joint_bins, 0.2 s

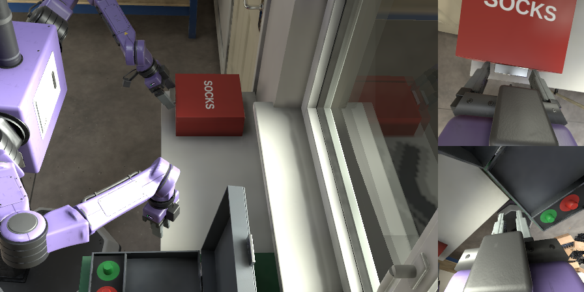R joints 111 62 64 114 -55 -96 103, 462 -264 151, 0 0 -100, -44 -90 0, 24. L joints 137 87 19 140 -118 -72 93, 423 306 89, 51 6 -86, 11 -99 0, 87. Torso joints 695. Base. Camera 568 -1078 1384, 2 67 -74, 100 5 7

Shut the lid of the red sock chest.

128 129 128 129 128 128 128 66 133 134 132 132 145 114 125 255 128 128 128 128
